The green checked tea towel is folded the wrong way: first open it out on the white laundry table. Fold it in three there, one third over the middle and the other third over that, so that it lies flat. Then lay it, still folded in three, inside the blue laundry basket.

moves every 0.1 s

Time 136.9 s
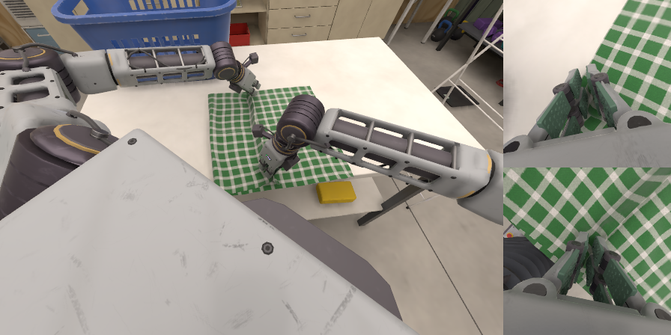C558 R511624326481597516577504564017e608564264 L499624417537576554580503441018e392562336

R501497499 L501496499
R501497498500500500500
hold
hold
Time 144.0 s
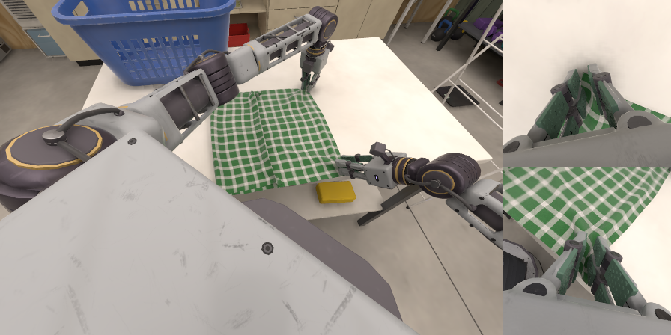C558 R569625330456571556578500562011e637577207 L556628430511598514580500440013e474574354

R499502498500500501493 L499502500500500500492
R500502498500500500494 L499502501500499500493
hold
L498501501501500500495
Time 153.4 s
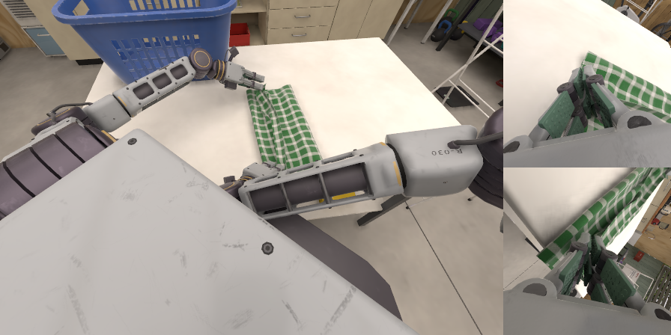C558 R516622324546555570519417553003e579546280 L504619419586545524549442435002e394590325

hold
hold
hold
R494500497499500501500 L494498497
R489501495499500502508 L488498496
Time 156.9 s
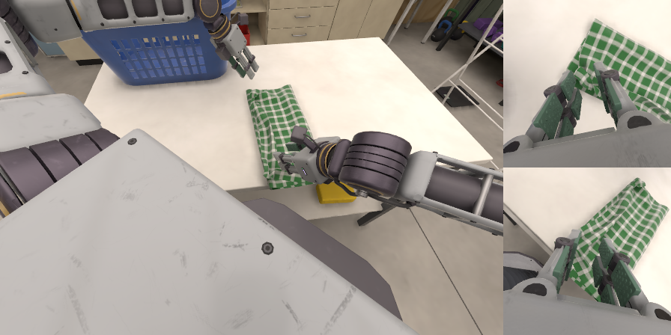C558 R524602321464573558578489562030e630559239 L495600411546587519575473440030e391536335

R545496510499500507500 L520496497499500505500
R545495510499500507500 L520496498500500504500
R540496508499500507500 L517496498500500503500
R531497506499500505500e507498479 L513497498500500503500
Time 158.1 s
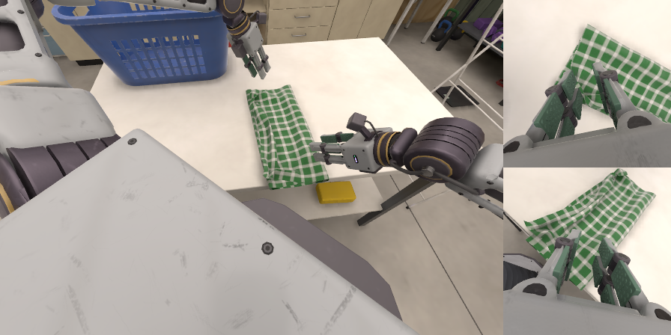C558 R544601327457571556579500562030e638558220 L505600411539590517577478440027e404522341

R489507503489501493494 L506506499495495506497
R485511506484502490500 L508510500493492509500
R483513507481502487494 L510513500492489511496
R481513506480502486500 L511514499492488511500
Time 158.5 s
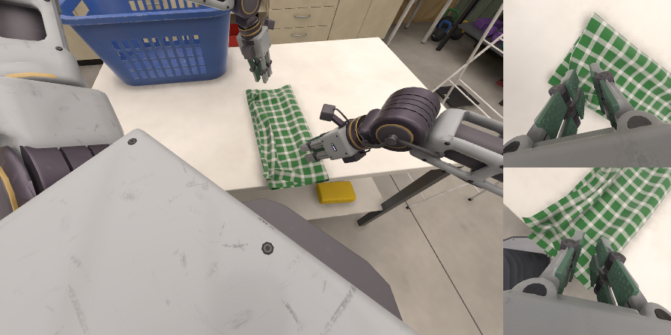C558 R538606329470588537580502560021e631554237 L508605411525596511587483453021e416516345

R480513506480502486496 L511513498492489511497
R481513505481502486500 L510513498493489512500
R481513505481502485500e455497550 L510514498493489512500
R483516505482502486500e456508542 L510517499494490511500
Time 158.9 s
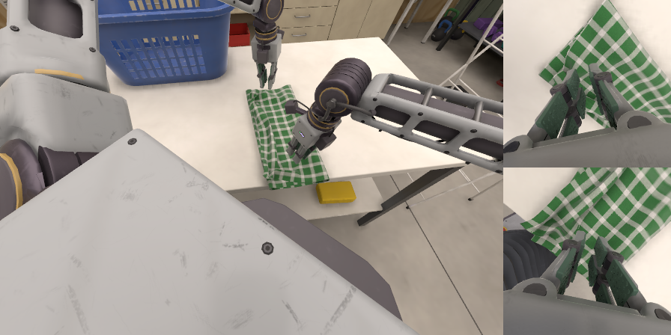C558 R531611332488598515582501557016e615549259 L512611411510599504594492467017e435513350

R486522504486502489500 L509523499496492509500
R490526502490501493500 L506527498498494507500
R496525499 L502526498499497503497
R499519498 L500519498
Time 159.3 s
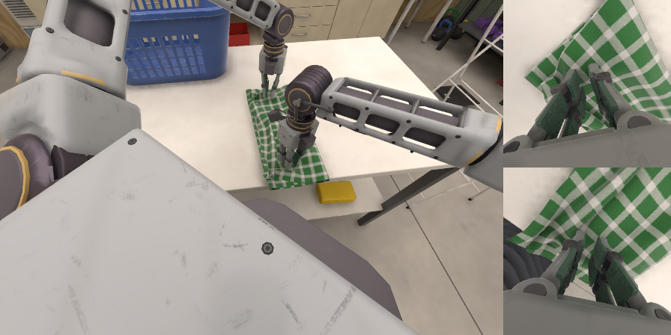C558 R527623333500600499583501556016e603553268 L515623411500600499597500476014e447517353

R500510498 L499509498
hold
hold
L500498499
hold
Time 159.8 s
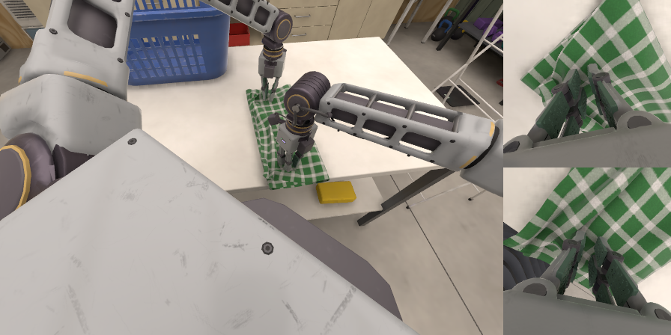C558 R527624333500600500583501556016e603555268 L515625411500600500597500476014e447518354

hold
R500498499500500499500
R500500499 L500499498
R500503499 L500502499
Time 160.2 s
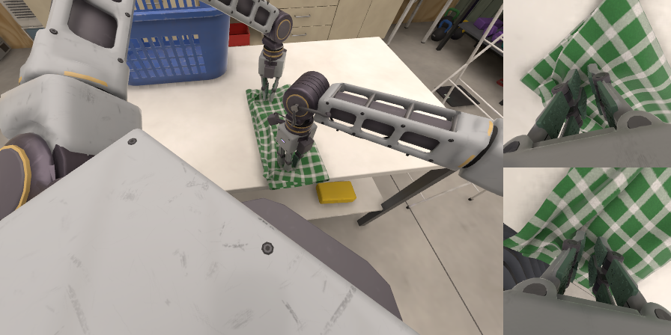C558 R527625333500600500583500556016e602554268 L515625411500600500597500476014e447518354

R500505498 L500504499
R501505498 L500504499
R501504499 L500503498
R500504499 L500503498
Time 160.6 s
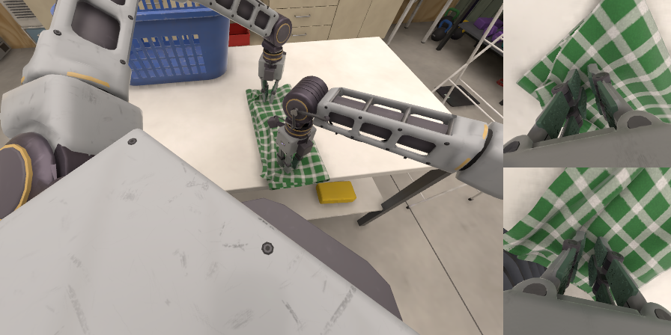C558 R527627333500600500583500556016e602555268 L515627411500600499597500476014e448519354

R499504498 L500504498
R500504498 L500504499
R500499499 L500498499
R500498499
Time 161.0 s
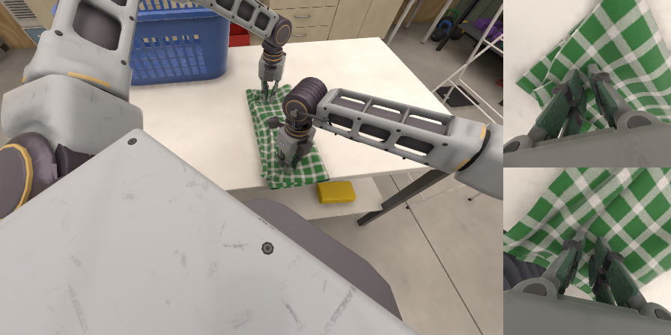C558 R527628334500600500583500556016e602556269 L515628412500600500597500476014e448520355

hold
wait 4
R500500498
L500499498
R500501498
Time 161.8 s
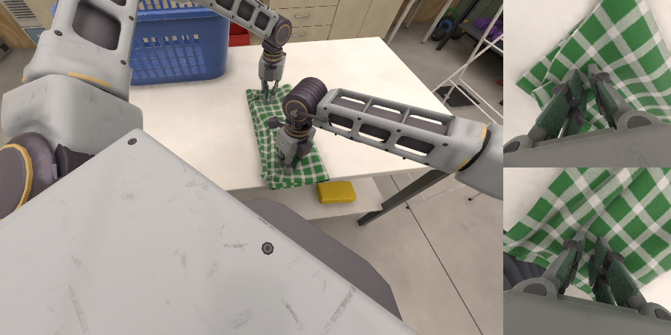C558 R527628333500600500583500556016e602556268 L515628411500600500597500476014e448520354

R499501498500500500512 L498500499500500500512
R497501496 L496500500
R494501495500500500523 L493500500500500500523
R494501495 L492501500
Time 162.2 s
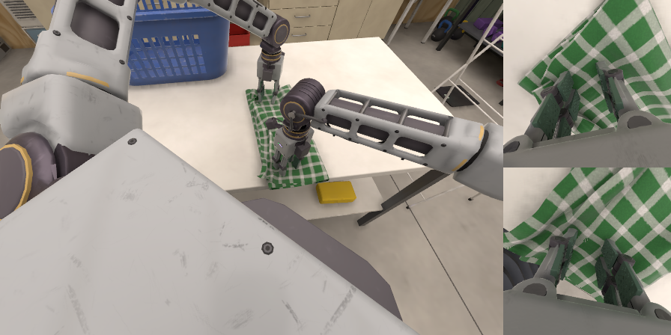C558 R525628333501600500583499555039e602556269 L513628412501600500597499476038e447520355

R494502495500500500512 L492501501500500501513
R494502494 L492501501
R494502494500500501516 L492501501500500500517
R494501494 L492501501
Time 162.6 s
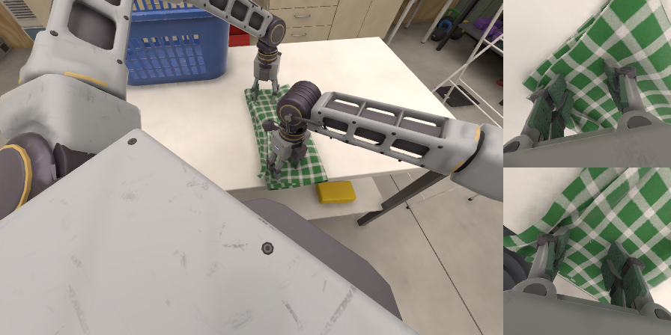C558 R523628331500600500583500555063e601556269 L510628413501600500597499476062e445520355

R494501494499500500516 L492501500500500500516
R493502494 L492501500
R493502495500500500516 L492500501500500501516
R494501494 L492500501
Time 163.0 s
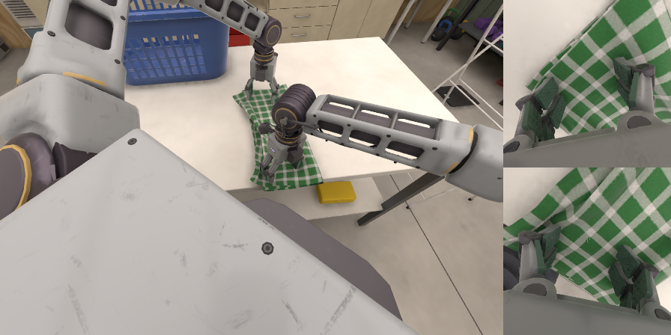C558 R520629329500600500583500555086e600557270 L507629413500600500597500476086e443520354

R494501494500500500516 L493500501500500500516
R494501495 L493500501
R494503495500500500516 L493501501500500500517
R494504495 L493501500
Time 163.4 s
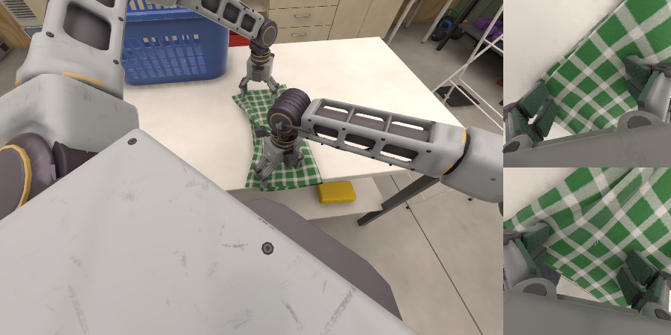C558 R518631327500600499583500555110e599557270 L505630414500600499597500475110e441521354

R496503496 L494501500
R498501497
hold
hold
hold
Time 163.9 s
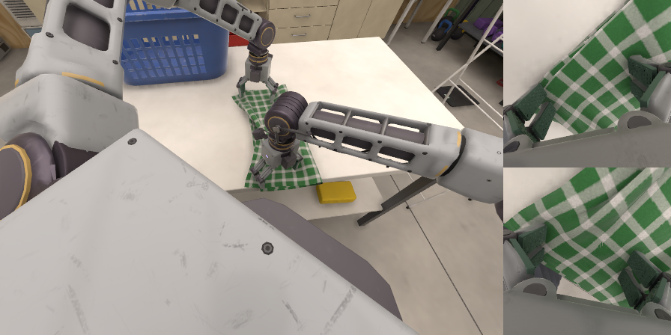C558 R517632327500600499583500555109e599558270 L503631414500600499597500476110e440521354

R500485499 L500486498
R501472501501500500490 L500474499501500500497
R501464510505503501490 L502463502503502499500
R502465521510507502469 L504460505505505499496
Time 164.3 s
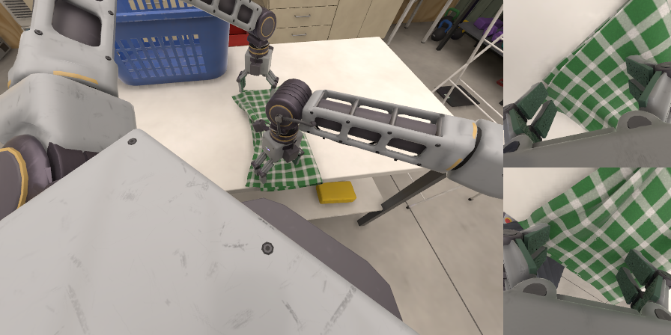C558 R517623328500600502584499554099e600554270 L504623415500600501597500475107e438517352

R502472532515511503500 L507460511509510499500
R502481539517513504467 L509463515512513499500
R502484542518513506500 L511466516513514500500
R502485542519513506470 L510469515513514500496
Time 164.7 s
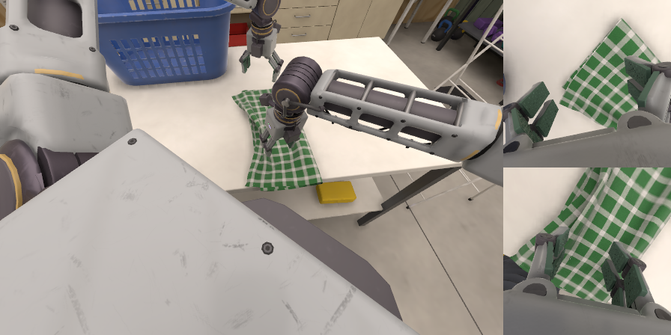C558 R518614344496597525592494538058e601550270 L507607421503599516591504459105e435511349

R503485542519513507500 L508475512511511500500
R502486542519512508470 L505481508508508500500
R502491542518511508500 L503490503504504501500
R501499541515509508484
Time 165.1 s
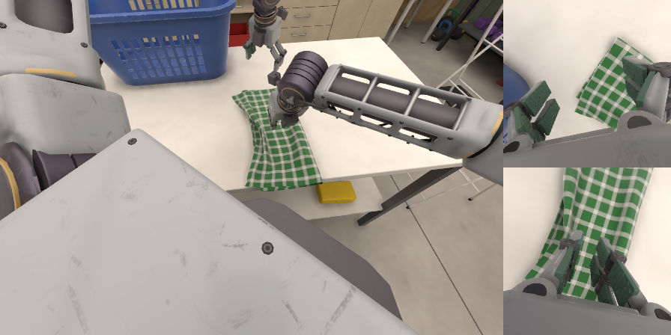C558 R518609360493588547597496522022e601551270 L509600425505596527586510449101e434508348

R500510531510506505500
R498517520 L500498499
R498513508
hold
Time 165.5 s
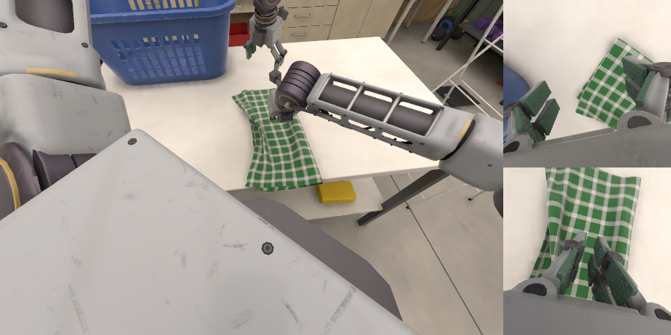C558 R518614372491582557599500515014e597556271 L509600425504596527585510449101e435508347

R501499498
hold
hold
hold
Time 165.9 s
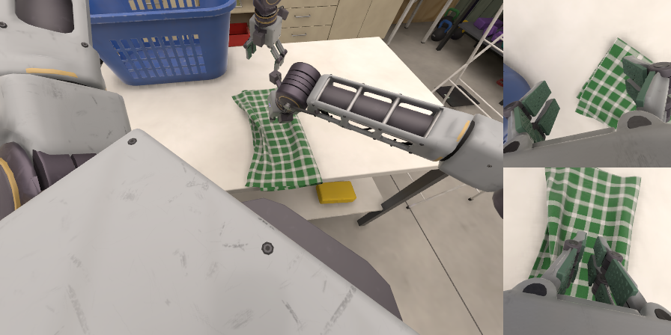C558 R518614372491582557599500515014e597556272 L509600425504596527585510449101e435508348

R500508495
R501516491
R502520489
R502516490500500501500
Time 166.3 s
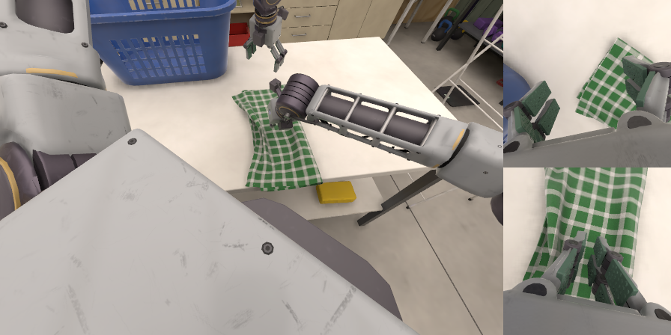C558 R518619370492582557599500515014e598559271 L509600425505596527585510449101e435508348

R501510493
hold
hold
R500498499
hold
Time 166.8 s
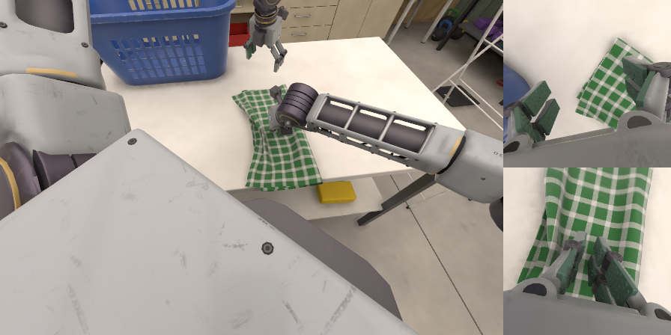C558 R519622368491582557599501515014e599561270 L509600425505596527585510449101e435508348

R500501499
R500503499
R500504499
R501504499
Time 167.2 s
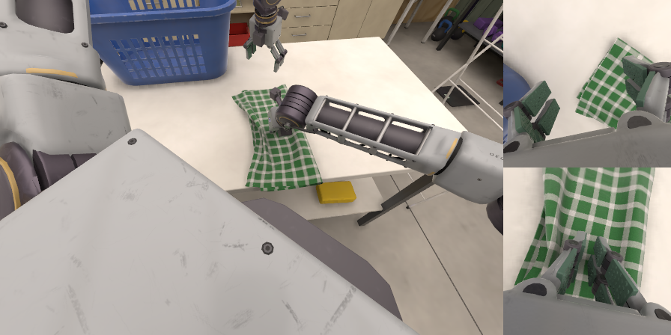C558 R519624368491582557599501515014e599561270 L509600425504596527585510449101e435508348

R501504498
R500504498
R500498499
hold
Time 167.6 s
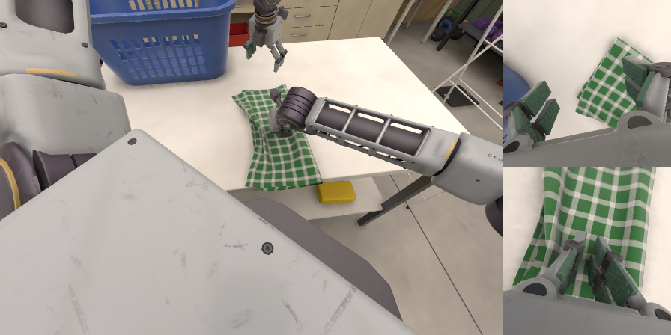C558 R519625369491582557599500515015e599562270 L509600425504596527585510449101e435508348

R500499499
hold
hold
hold
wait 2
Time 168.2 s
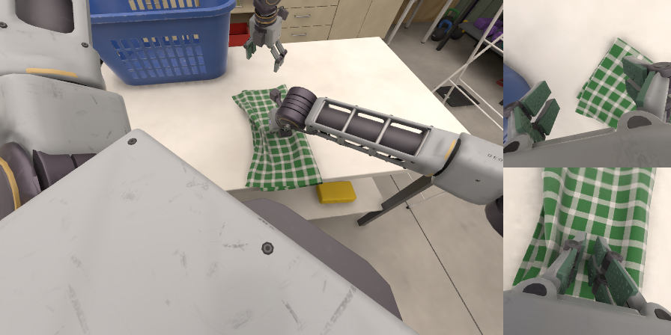C558 R519625368491582557599500515014e599562270 L509600425504596527585510449101e435508348

R500500498500500500513
R497501498
R494501498500500500523
R492501498
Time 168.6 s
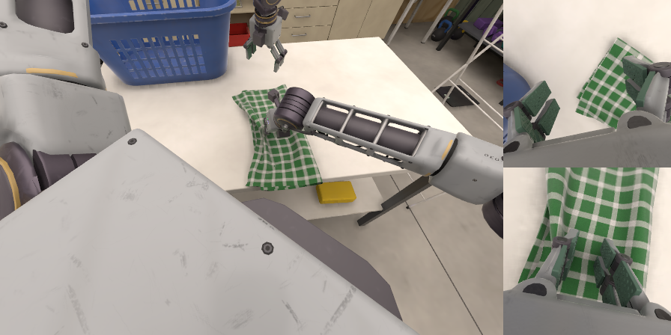C558 R517625368491582557599501515035e598562270 L509600425504596527585510449101e435508348

R492501499500500500520
R491501499
R491501499500500500520
R491501498
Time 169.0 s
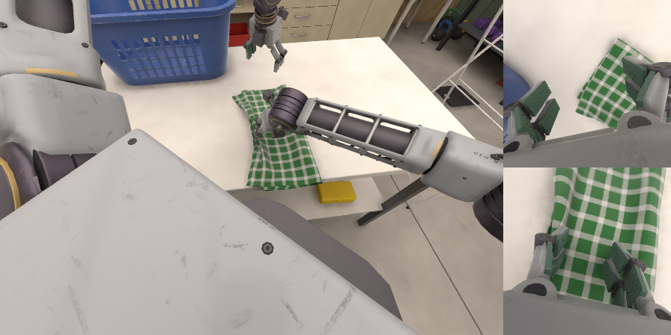C558 R514626368491582557599500515067e596562272 L509600425504596527585510449101e435508348

R492502499500500500519
R491501499
R491501499500500500519
R491501499
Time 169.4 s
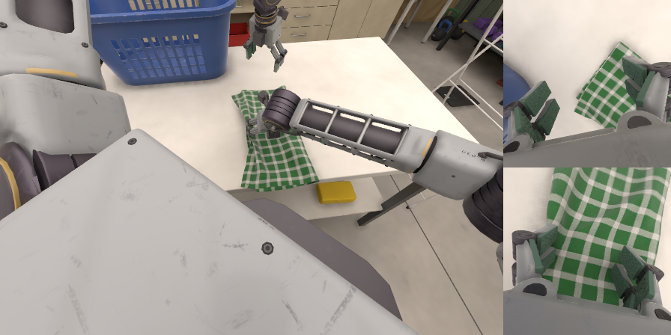C558 R510627368492582556599500515095e593563273 L509600425504596527585510449101e435508348

R491501500501500501520
R491501500
R492503500
R495502500
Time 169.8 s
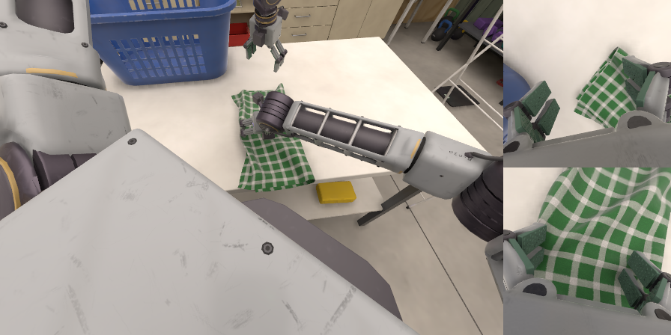C558 R507628369491582557599500515110e590564274 L510600425504596527585510449101e435508348

hold
R500499498500500500500
R500499498
hold
R500494499
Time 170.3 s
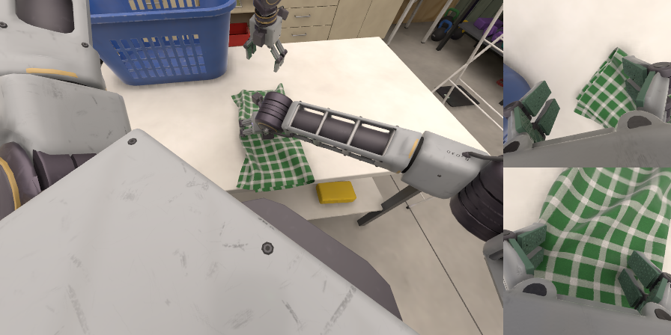C558 R507628369491582557599500515110e590564274 L510600425504596527585510449101e435508348

R500483499
R499471495498501501490
R497465487494505503493
R495469477489508505482
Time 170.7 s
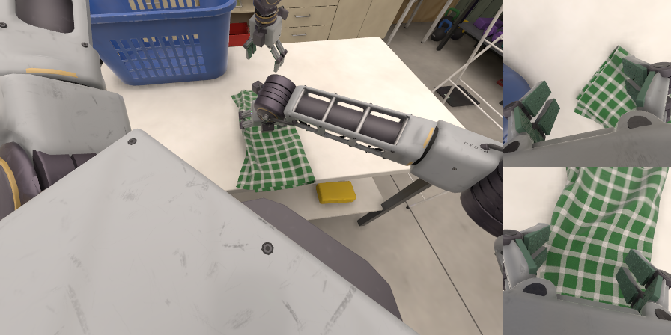C558 R506617366491585552599504511102e591560274 L510600425504596527585510449101e435508348

R491478468484512507500
R490486463481514508481 L500498495500500500492
R489489460479516507500 L500497486498499500500
R490490459479516506484 L500495477497498501484
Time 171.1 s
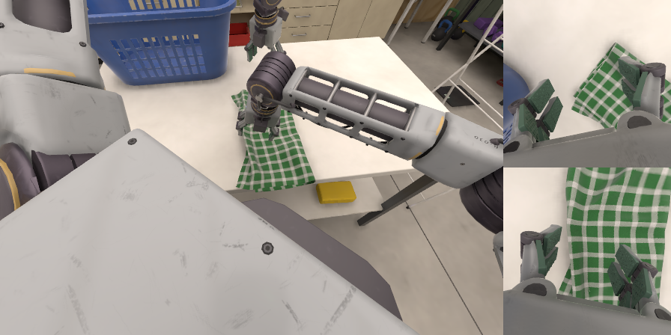C558 R502612351491595530598514488078e590559275 L510600422504597525586509449091e434508347

R489490458479516505500 L500493470496497501500
R489491458479517504485 L499494467495497501487
R489491459479517503500 L500494466495497501500e489504500
R489492460479517501485 L499494467495497501487e488507501
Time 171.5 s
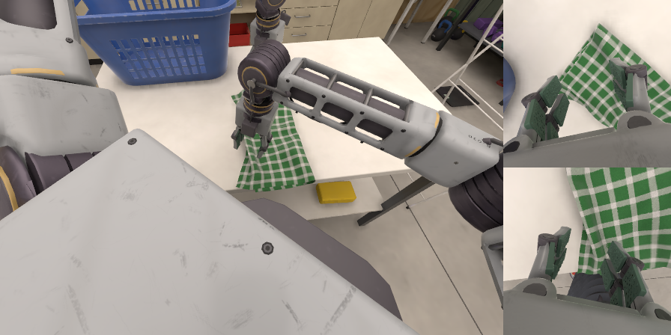C558 R498609334489599504591511461055e588561276 L510598409502598519588508453070e430506345

R488494459479516500500 L499494467495497501500
R487502460482514499491 L500494467495497501486
R488512464488509500500 L500494466495496502500
R489519471494505500500 L500494468495497502491
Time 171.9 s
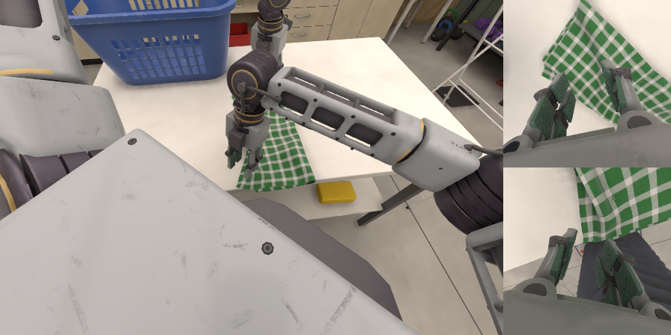C558 R493611319489598485584501445040e585565276 L510596395500599513590506457048e426505343

R492520478 L500495474495498501500
R494516485 L500496482497498500500
R497508492
R499502497500500500497 L500498497
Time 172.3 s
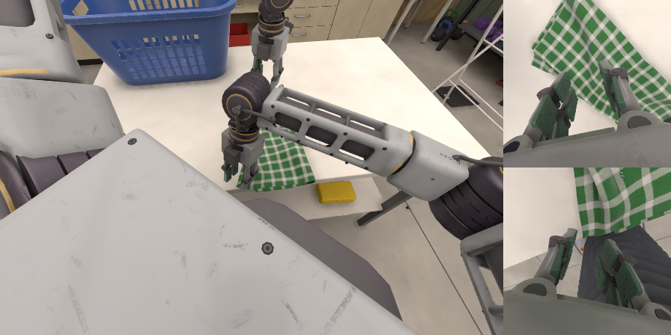C558 R491617314489598484583500444040e585568275 L510595390499600509591505458045e425504342

hold
L500498498
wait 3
L500498499
L499497500
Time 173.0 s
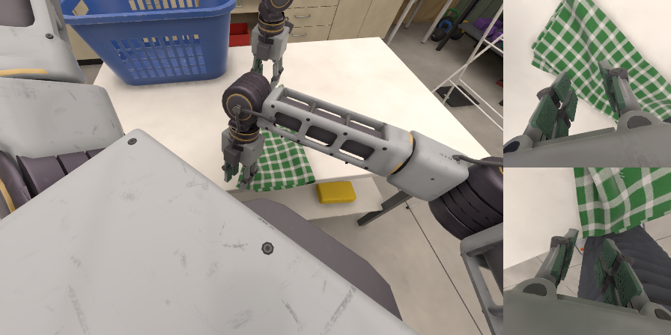C558 R491617314489598484583500444037e585568275 L510595389499600509591505458045e425504342

L497497501500499501500
L494496502500497501500
L492495503501497500500
L490493504501496500500
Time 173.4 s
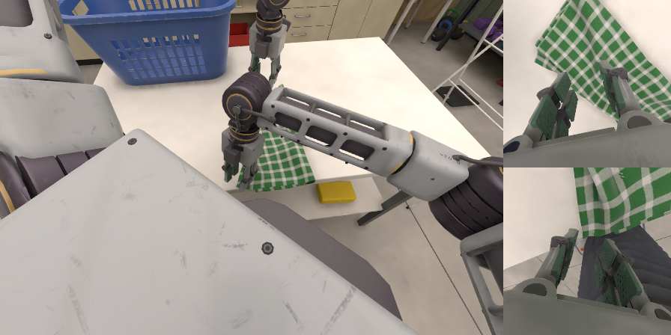C558 R491617314489598484583500444037e585568275 L507594391498600509592505461045e423504342

L488493505502495500500
L486492507502495500500
L484492507502494500500
L483491508502493500500
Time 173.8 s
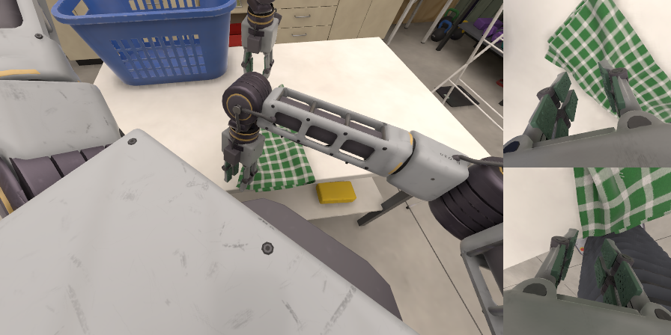C558 R491617314489598484583500444037e585568275 L502592394498599511595506468045e419505340

L481492508502492500500
L479491508502492500500
L477491508502491500500
L476491508502490500500
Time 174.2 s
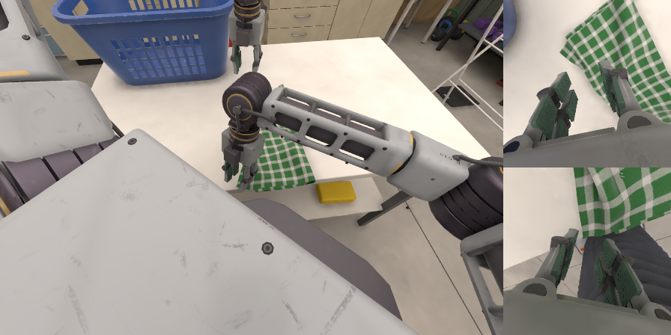C558 R491617314489598484583500444037e585568275 L493589398497599514598506480045e412506337

L476492507501490500500
L475493507501490499500
L474493507502490499500
L473495505502489499500
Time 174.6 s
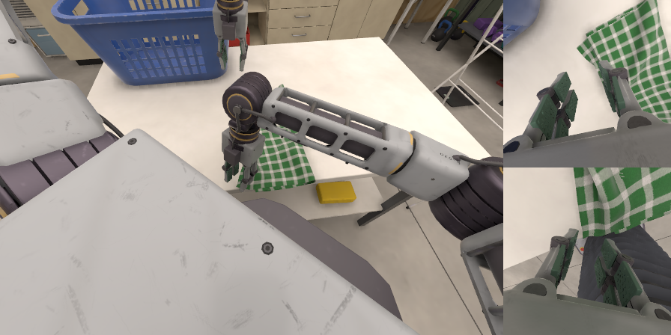C558 R491617314489598484583500444037e585568275 L484587401497599514600505493045e405509334

L474495504501488499500
L475497503500488499500e485513496
L475498503501488499500e485515496
L476500502501488499500e485516496
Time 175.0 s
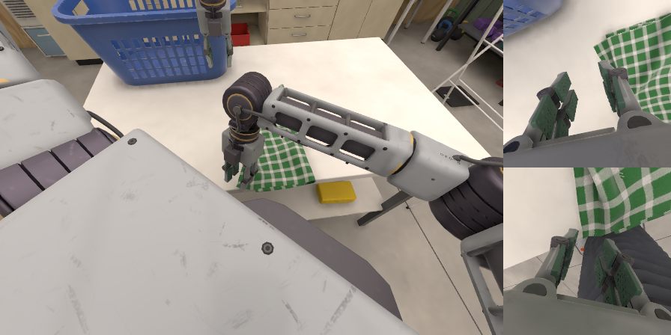C558 R491617314489598484583500444037e586568275 L472586403496599515599502512045e397514331

L478500501500489499500e486516496
L480502500499489499500e487517497
L482504499500489499500e488518497
L484505497500489498500e489519497
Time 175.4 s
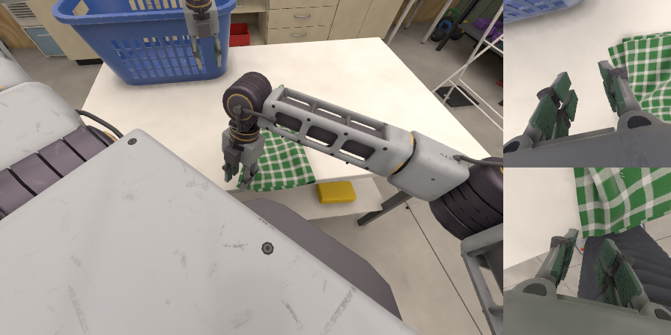C558 R491617314489598484583500444037e586568275 L463588404496599514596500528045e390522329

L486506497499489498500e490520498
L489507497499490498500e492522500
L492508496499490498500e493523501
L495509495499491498500e495524502
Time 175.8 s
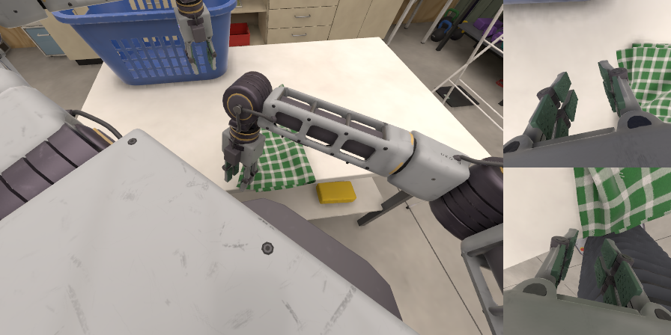C558 R491617314489598484583500444037e586568275 L459591404498599513592497540045e386531327

L497509495498491499500e496525503
L500510495498492499500e499526505
L503509495499492499500e499529505
L506509494499493498500e501530506
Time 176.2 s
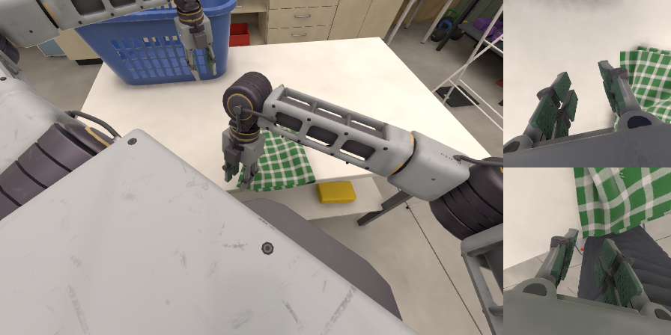C558 R491617314489598484583500444037e586568275 L459596402499600510585496553045e385540328

L509507494499493498500e503527507
L511508494499494499500
L513506495499495499500
L515506495499495499500e508526510
